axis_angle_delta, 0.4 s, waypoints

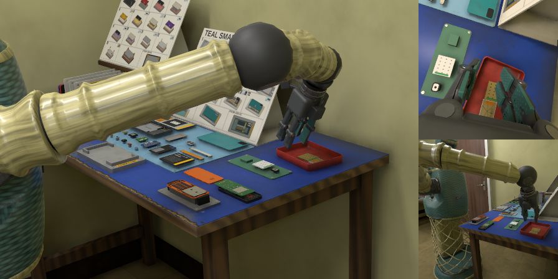R 845 79 69, -12 47 -88, 97 24 0, 41. Base. Camera 61 -1441 645, 32 89 -32, 93 -36 -6

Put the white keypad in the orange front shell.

position: -9.8 0.5 -0.3; rotation: -0.77 -0.13 0.63 2.2
base: 0.0 0.0 0.0
